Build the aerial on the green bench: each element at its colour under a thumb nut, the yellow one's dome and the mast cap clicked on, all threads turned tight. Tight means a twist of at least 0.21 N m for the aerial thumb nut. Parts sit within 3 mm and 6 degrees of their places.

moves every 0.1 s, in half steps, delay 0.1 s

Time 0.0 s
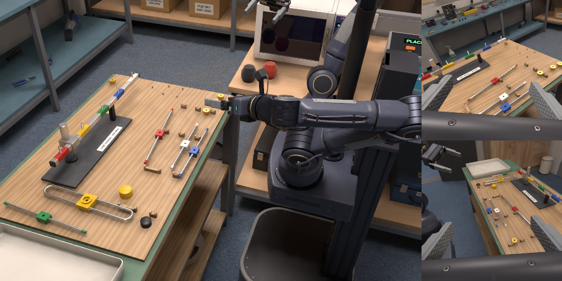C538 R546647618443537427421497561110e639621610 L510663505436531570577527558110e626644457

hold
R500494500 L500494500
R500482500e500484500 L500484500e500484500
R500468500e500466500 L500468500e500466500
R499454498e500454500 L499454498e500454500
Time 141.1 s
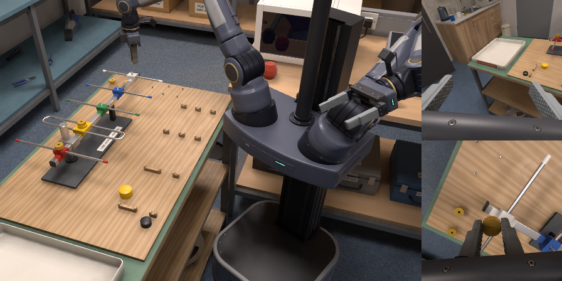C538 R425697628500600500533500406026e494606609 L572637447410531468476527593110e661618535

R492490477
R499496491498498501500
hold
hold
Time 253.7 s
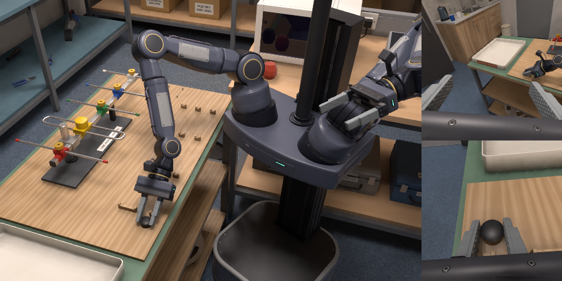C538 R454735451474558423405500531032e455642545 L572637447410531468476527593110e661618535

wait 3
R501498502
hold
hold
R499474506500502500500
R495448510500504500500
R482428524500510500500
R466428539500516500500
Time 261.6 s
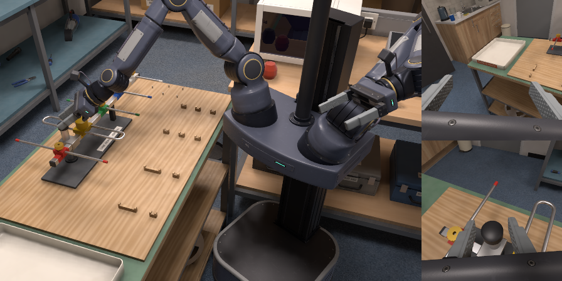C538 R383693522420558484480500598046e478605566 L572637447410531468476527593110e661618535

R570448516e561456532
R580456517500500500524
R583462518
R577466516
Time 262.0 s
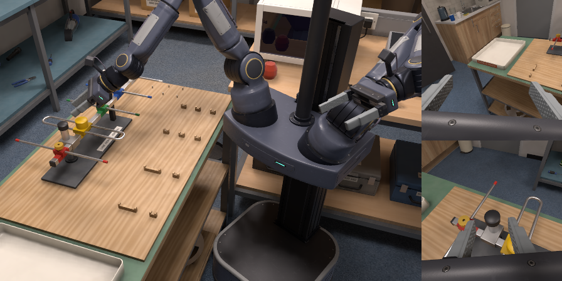C538 R396684524420558484480500598046e488598572 L572637447410531468476527593110e661618535

R565472512
R546480508
R525490505
hold
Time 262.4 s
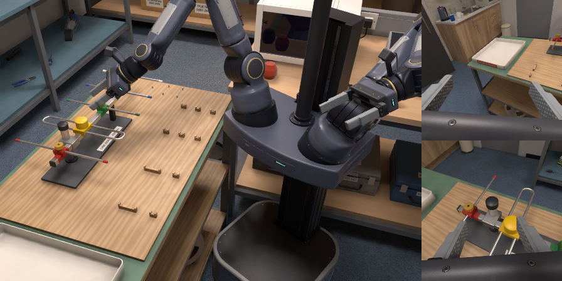C538 R409678527420558484480500598070e498594579 L572637447410531468476527593110e661618535

R500502500500500500500
R500500500
hold
hold
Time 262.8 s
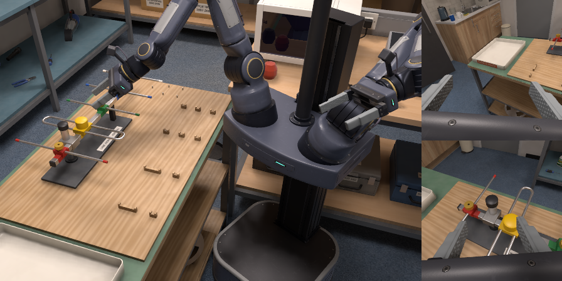C538 R410678527420558484480500598070e499593579 L572637447410531468476527593110e661618535

hold
hold
hold
hold
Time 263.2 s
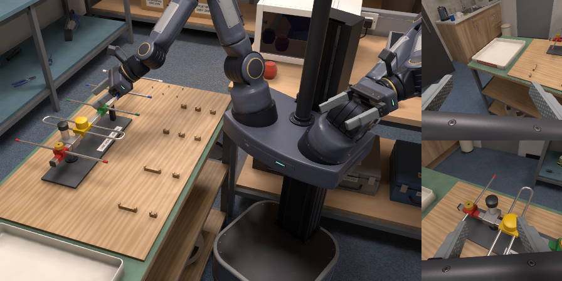C538 R410678527420558484480500598070e499593579 L572637447410531468476527593110e661618535

hold
hold
hold
hold
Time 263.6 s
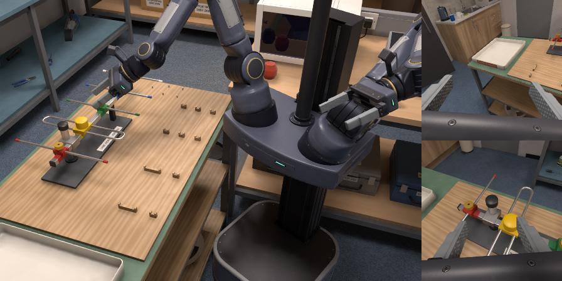C538 R410678527420558484480500598070e499593579 L572637447410531468476527593110e661618535

done
